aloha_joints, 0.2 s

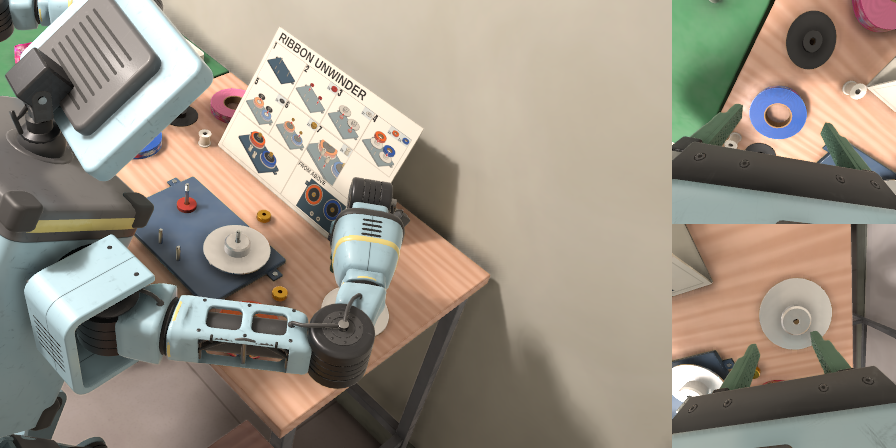R joints 121 55 -88 96 91 -93 44, 537 -330 935, 1 0 -100, -5 -100 0, 72. L joints 129 53 -95 95 -84 93 -118, 537 320 959, 0 0 -100, 35 -94 0, 110. Torso joints 384. Base. Camera -331 -908 2054, 58 43 -69, 70 -70 15
[2.247, 0.928, -1.661, 1.653, -1.459, 1.618, -2.066, 1.00, 2.106, 0.961, -1.534, 1.673, 1.593, -1.625, 0.762, 0.65, 0.384, 0.000, 0.000, 0.000]

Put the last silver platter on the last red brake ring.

[2.251, 0.928, -1.659, 1.653, -1.459, 1.619, -2.066, 1.00, 2.070, 0.971, -1.561, 1.614, 1.569, -1.578, 0.693, 0.65, 0.383, 0.000, 0.000, 0.000]
